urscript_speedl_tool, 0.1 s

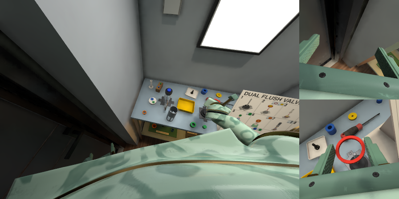R 397 508 305, 54 57 62, 75 0 -66, 57. L -275 647 62, -36 61 70, 89 0 45, 110. Base. Camera 671, 0 84 54, 100 0 0

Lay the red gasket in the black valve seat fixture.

speedl(in_tool([-0.117, 0.013, 0.085, -0.05, 0.00, 0.04]), a=5) # right
rq_move(137) # right
speedl(in_tool([0.000, 0.000, 0.000, 0.00, 0.00, 0.00]), a=5) # left
rq_move(0) # left
set_base([0.000, 0.000, 0.00])
